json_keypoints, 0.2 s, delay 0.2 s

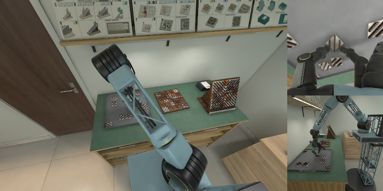R 697 154 65, 0 1 -100, -51 -86 -1, 31, tips 0 -29 175, 30 124 158, 0 26 178, -30 125 157. Base. Head -14 47. Camera 17 184 920, 66 -17 -73, -24 -97 0
{"arm": {"points": [697.1, 152.4, 184.9, 709.9, 175.5, 65.1, 683.7, 131.6, 64.7], "thumb": [0.0, -28.5, 175.4], "index": [30.3, 123.6, 158.0], "middle": [0.0, 25.9, 178.0], "ring": [-30.3, 124.7, 157.0]}, "base": [0.0, 0.0, 0.000], "head": [-0.247, 0.821]}

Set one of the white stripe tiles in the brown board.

{"arm": {"points": [698.7, 148.7, 164.9, 712.3, 171.6, 45.1, 686.5, 127.5, 44.6], "thumb": [0.0, -28.9, 175.4], "index": [30.3, 124.4, 157.4], "middle": [0.0, 26.0, 177.9], "ring": [-30.3, 124.2, 156.8]}}
